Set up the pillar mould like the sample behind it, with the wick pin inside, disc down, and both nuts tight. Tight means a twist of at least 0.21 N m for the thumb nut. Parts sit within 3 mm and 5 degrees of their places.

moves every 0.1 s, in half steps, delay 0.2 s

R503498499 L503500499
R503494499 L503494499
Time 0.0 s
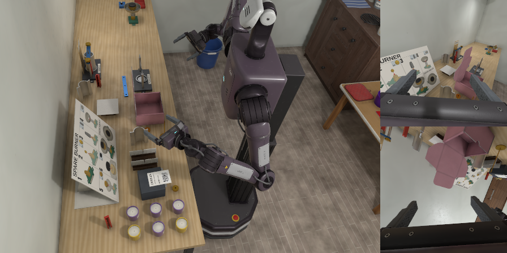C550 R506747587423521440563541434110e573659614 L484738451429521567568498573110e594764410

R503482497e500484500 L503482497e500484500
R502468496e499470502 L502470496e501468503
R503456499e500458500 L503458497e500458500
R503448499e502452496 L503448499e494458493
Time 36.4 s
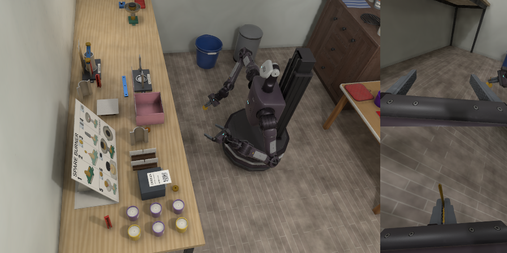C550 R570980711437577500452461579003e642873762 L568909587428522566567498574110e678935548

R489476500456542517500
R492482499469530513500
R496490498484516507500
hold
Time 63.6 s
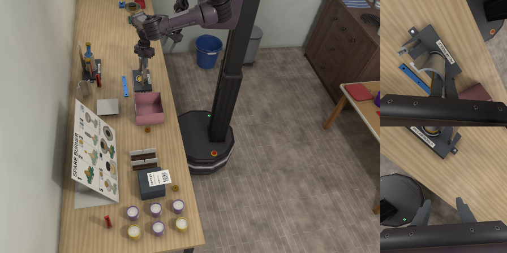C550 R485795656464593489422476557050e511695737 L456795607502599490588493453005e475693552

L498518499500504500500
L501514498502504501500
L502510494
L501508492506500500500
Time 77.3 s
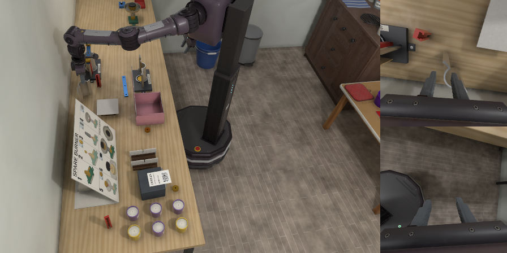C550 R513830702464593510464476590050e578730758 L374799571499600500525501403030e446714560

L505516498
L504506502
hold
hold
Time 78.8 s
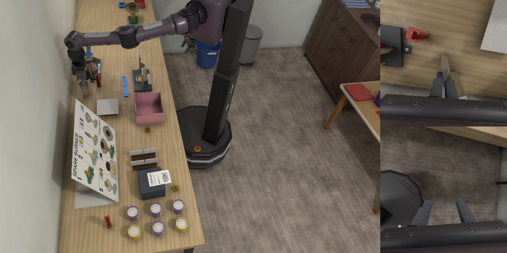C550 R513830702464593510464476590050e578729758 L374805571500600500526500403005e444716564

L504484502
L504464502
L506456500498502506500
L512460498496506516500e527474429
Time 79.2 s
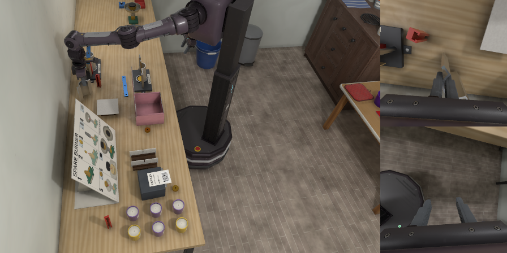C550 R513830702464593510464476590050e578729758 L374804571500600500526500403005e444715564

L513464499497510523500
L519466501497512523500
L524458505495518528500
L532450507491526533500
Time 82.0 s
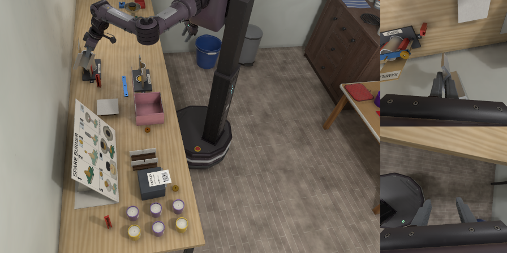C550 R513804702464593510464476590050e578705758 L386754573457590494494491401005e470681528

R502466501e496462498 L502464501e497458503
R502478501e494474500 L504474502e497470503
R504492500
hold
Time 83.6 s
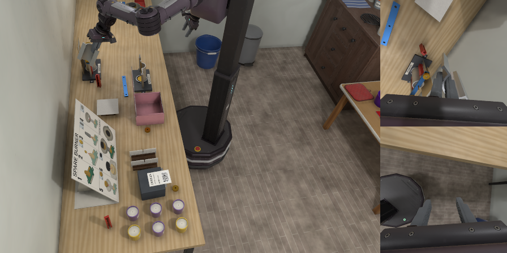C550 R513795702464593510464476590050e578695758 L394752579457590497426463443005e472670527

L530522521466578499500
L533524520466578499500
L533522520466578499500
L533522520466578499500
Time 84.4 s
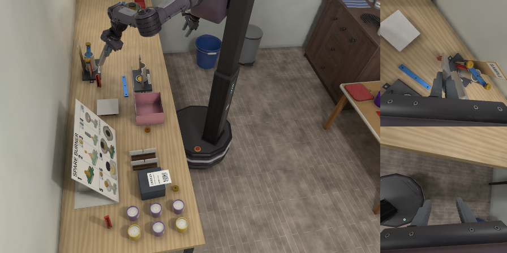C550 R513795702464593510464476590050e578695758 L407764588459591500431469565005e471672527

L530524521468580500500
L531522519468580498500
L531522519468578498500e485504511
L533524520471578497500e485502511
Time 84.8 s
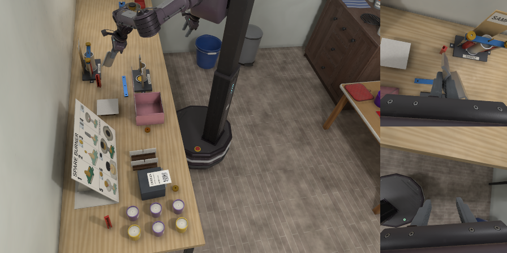C550 R513795702464593510464476590050e578695758 L412769591460592501474487596005e470673528

L531522519472580495500
L534524518473580491500
L533522520475578492500
L533522520480578492500
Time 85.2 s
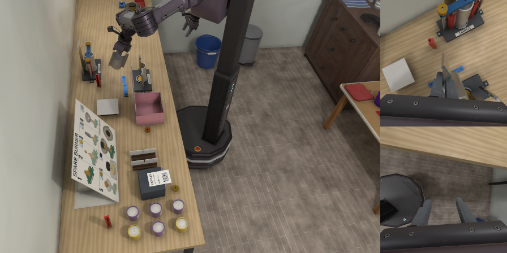C550 R513795702464593510464476590050e578695758 L420775596466594503541512590005e467674531

L534524518480580490500
L534522518483580489500
L536522519486580488500
L534522518487580488500
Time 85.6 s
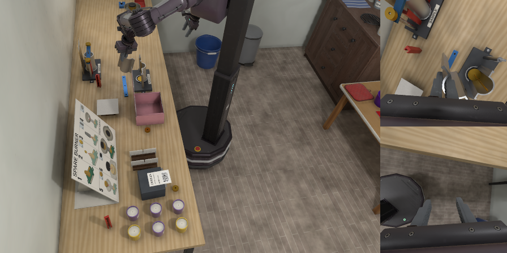C550 R513795702464593510464476590050e578695758 L427781601476597506586519548005e464676533

L533522520492580488500e479508526
L534522518494580489500e479506524
L534522518497574490500e482508523
L537528515499554493500e485512520
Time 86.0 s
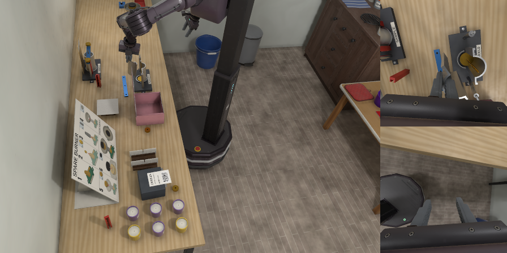C550 R513795702464593510464476590050e578695758 L433786605490599509599511488005e460678537

L537530511500532496500e489514517
L532526507501516498500e493512512
L524518503
L514508502
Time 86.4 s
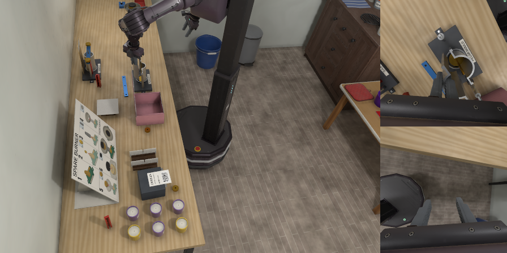C550 R513795702464593510464476590050e578695758 L441793608498599510589506454005e457681541

hold
hold
hold
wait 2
L498500499
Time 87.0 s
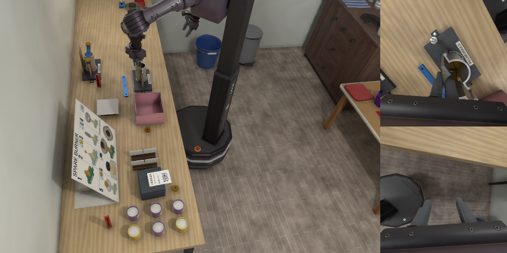C550 R513795702464593510464476590050e578695758 L443795609498599510588507453005e457682542

hold
hold
hold
L507504499
L513510499
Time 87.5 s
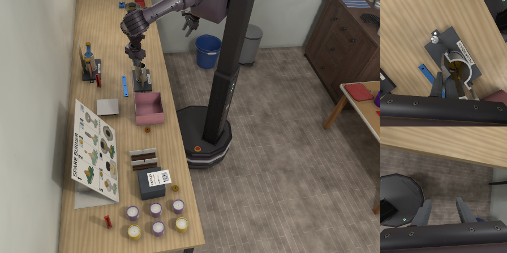C550 R513795702464593510464476590050e578695758 L442795609498599510588507453005e457682542

L513516501
L508518501
L504514502
L503508503497500501500
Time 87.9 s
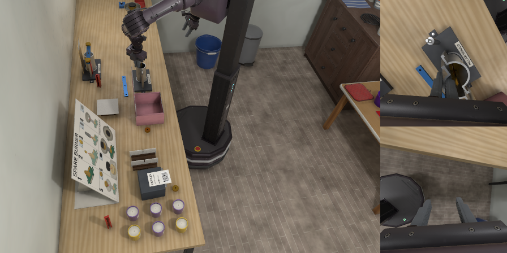C550 R513795702464593510464476590050e578695758 L444798609498599510588507453005e457683543

L501506507492500499500
L501504509488500497500
L499504508488498497500
L500504506490498498500
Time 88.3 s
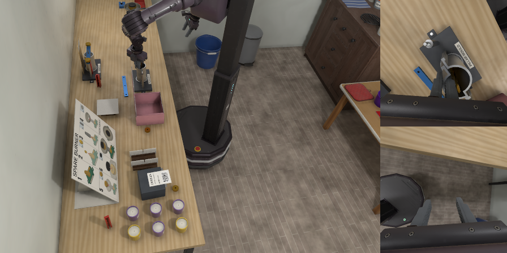C550 R513795702464593510464476590050e578695758 L444801610499600506588504453005e455685546

L502502505494498500500
L502500501
L503500499500500500500
hold
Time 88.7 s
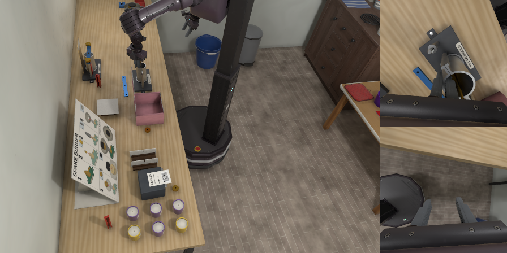C550 R513795702464593510464476590050e578695758 L444802611500600500589500454005e452687552

hold
hold
L503500499500500500510
L503500499500500500508
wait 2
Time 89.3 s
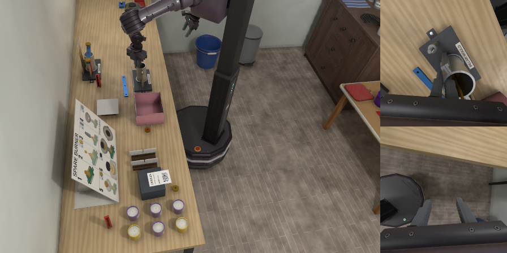C550 R513795702464593510464476590050e578695758 L444802611500600500589500454005e452687552

hold
hold
L503486499
L503462499
L500436500499498502500
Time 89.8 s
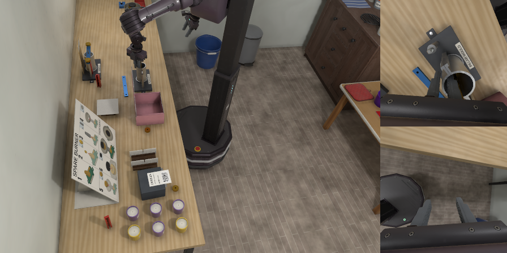C550 R513795702464593510464476590050e578695758 L444802611500600500589500454013e452687552

L498416499499496502500
L494414498503482508500
L486424497508462518500
L479436494512446524527
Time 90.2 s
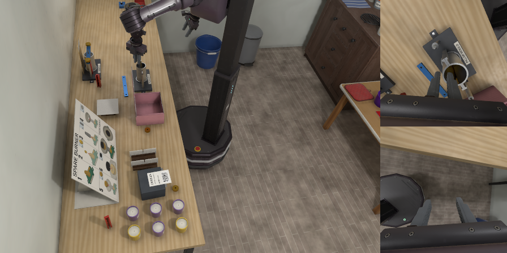C550 R513795702464593510464476590050e578695758 L444792611499600500589500455013e453682548

L473442491515436526500
L468452489518430525500
L458462485522426520500
L449474481524424514500
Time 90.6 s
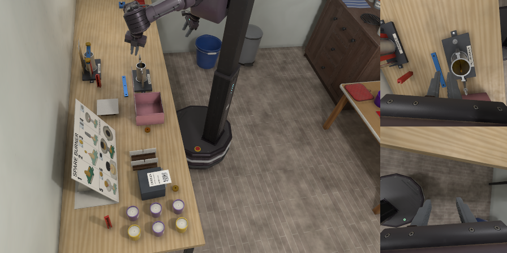C550 R513795702464593510464476590050e578695758 L439774610482598505598518492013e459677538

L441484476525420508500
L433492473524420503500
L431496472527420502500
L432498470527418502500
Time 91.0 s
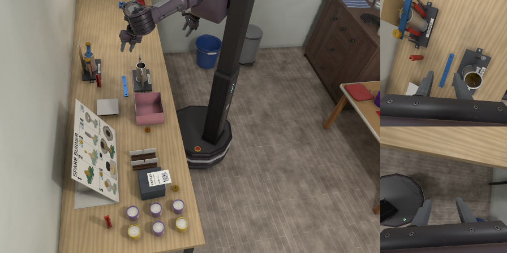C550 R513795702464593510464476590050e578695758 L428768606467594506582525551040e464675533

L431498468529418503500e497494501
L434500471529418503500
L436502472531418504500
L443512475532420502500
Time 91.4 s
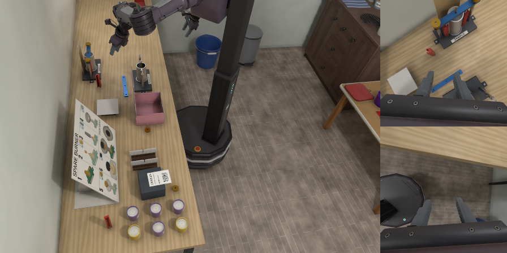C550 R513795702464593510464476590050e578695758 L412768599463593504535510593040e465674532

L451524478532420500500
L459536483534420501500
L470548488534420501500
L480560490533420498500
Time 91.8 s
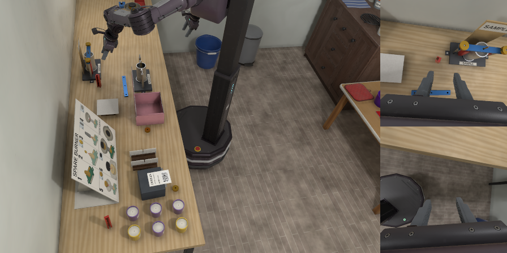C550 R513795702464593510464476590050e578695758 L399771593460592502474487596040e463675534

L484568491534420496500
L490562494531430498500
L493546495524446499500e487520521
L497528497513466499500
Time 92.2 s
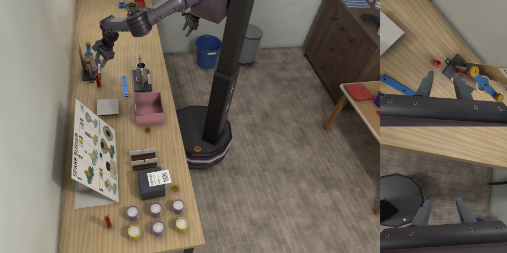C550 R513795702464593510464476590050e578695758 L393784591461592501425467557040e460681538

L500508500506486500500
hold
hold
hold
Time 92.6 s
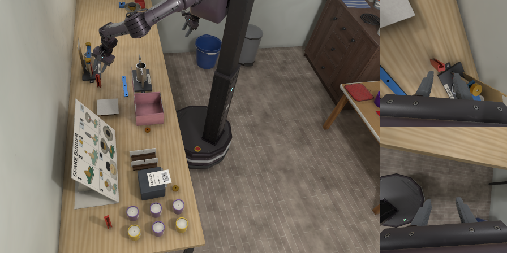C550 R513795702464593510464476590050e578695758 L392792590461592501412463530040e458684541

hold
L496512500500494485500
L491524501502488468500
L490530503501486461500
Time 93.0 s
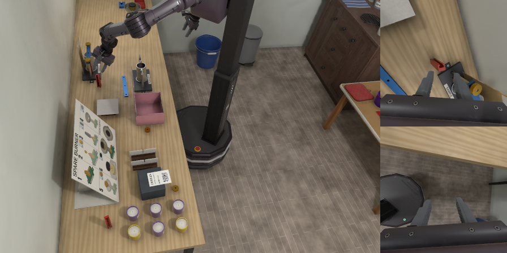C550 R513795702464593510464476590050e578695758 L392792590462593501411464529040e459684541

L491534501500486459500
L495538502502488464500e457526599
L497540501502490475500e470526596
L496534498498494488460e482528575
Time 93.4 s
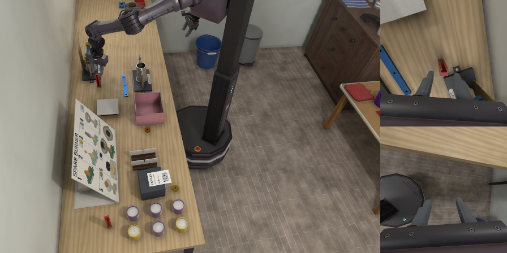C550 R513795702464593510464476590050e578695758 L389799590488599499403488520040e451690555

L503530497
L503520497
L503506497500500500500
hold
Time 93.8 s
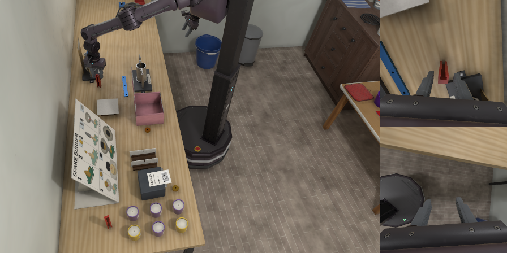C550 R513795702464593510464476590050e578695758 L388808590500600499401500516032e446695570

R502500501 L502498501
hold
hold
hold
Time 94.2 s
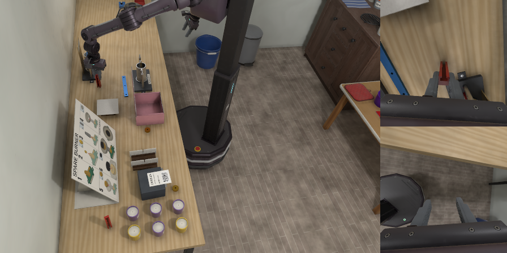C550 R513795702464593510464476590050e578695758 L388808590500600500401500515018e446696571

hold
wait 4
L505478498
L505456498499504502500
L513440499500524506500
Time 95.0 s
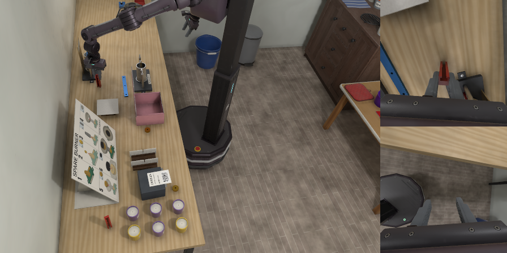C550 R513795702464593510464476590050e578695758 L388808590500600499401500516018e446696571

L525432502499546513500
L533428503497562518500
L537428504495572524500
L541428506490578524500
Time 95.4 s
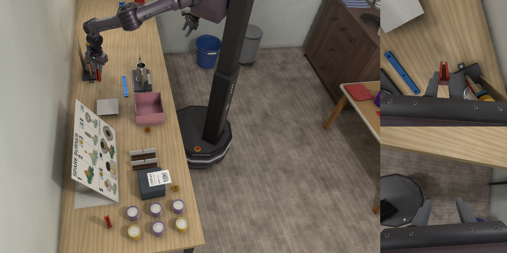C550 R513795702464593510464476590050e578695758 L391797590494600499406495533018e448687558

L543430507486578523500
L545436507484578517500
L549444507479576513500
L555452507478576511500
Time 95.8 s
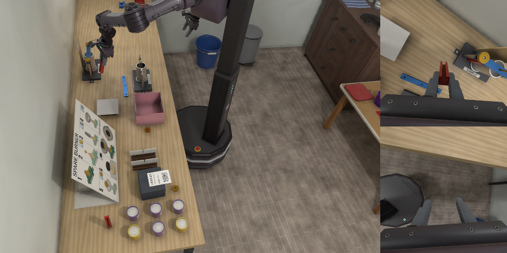C550 R513795702464593510464476590050e578695758 L400779591475597500447486584018e457677541

L560458507476576505500
L567466506477576499500
L571474505476576495500
L578484506479576489500
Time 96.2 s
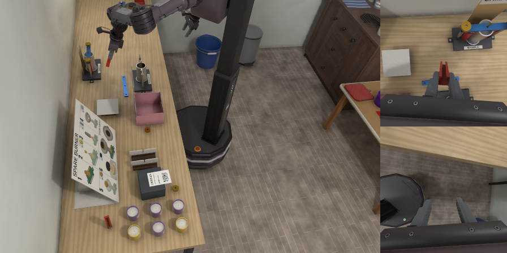C550 R513795702464593510464476590050e578695758 L412769593469595501504500600018e465673532

L583492508478578485500
L586498507482578482500
L588500508485578479500
L590500507488580478500
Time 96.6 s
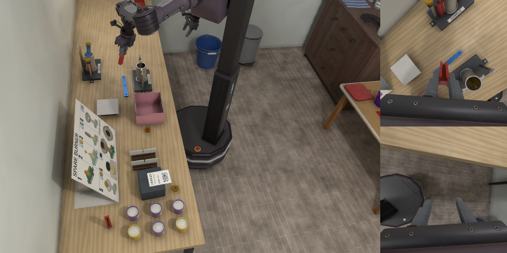C550 R513795702464593510464476590050e578695758 L429766594478598501560513579018e469672529

L590500507490578477500
L569512505495560481500
L544526503497538486500e482502512
L523532501499518493500
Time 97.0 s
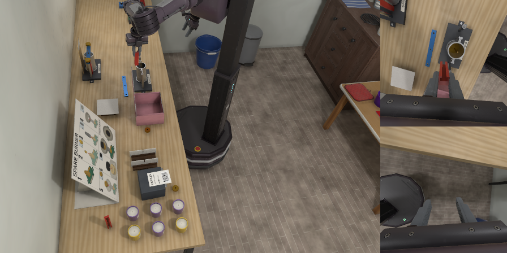C550 R513795702464593510464476590050e578695758 L448767596495600500595504532018e469672529

L506528500
L503516499
L503504499500500500500
hold
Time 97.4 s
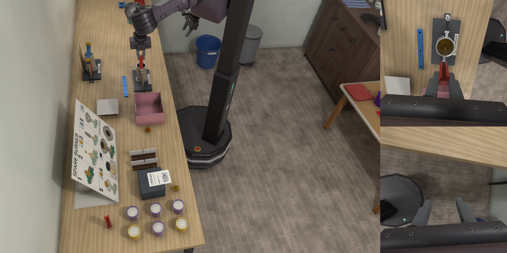C550 R513795702464593510464476590050e578695758 L452773596500600500598500520018e466673531

hold
L502508501
L501520503
L503520503
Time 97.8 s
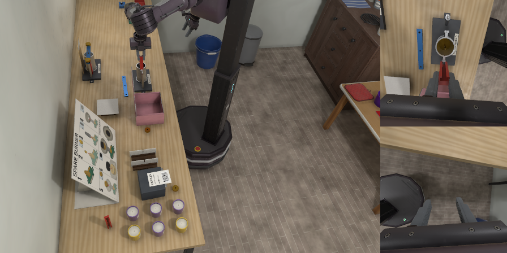C550 R513795702464593510464476590050e578695758 L452774596500600500598500520018e466673531

L501516503
L503510499
L503506499
hold
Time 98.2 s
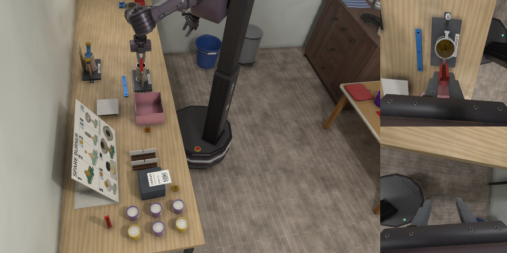C550 R513795702464593510464476590050e578695758 L452778597500600499598500520018e465674533

hold
hold
L502522501
L502550501
L502572501
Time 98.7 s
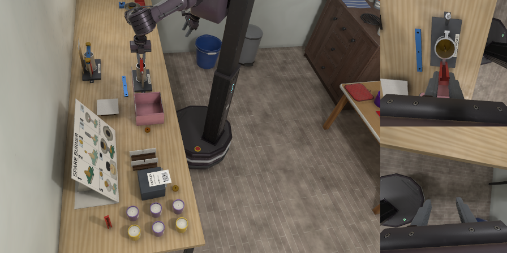C550 R513795702464593510464476590050e578695758 L452779597500600500598500520018e465674533

L502582501
L503580499502500501500e477526530
L502566501
L502544501
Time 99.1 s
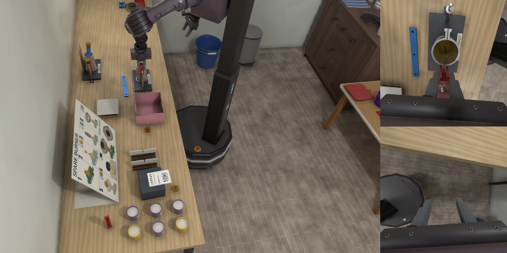C550 R513795702464593510464476590050e578695758 L452794597501600499598500520018e460679538

L503524499
L502508501
hold
hold
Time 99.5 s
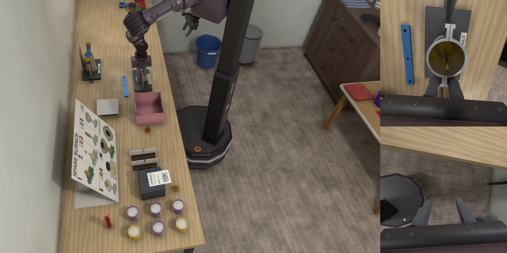C550 R513795702464593510464476590050e578695758 L452804597500600500598500520018e458683542

hold
L502498501500500500514
hold
hold
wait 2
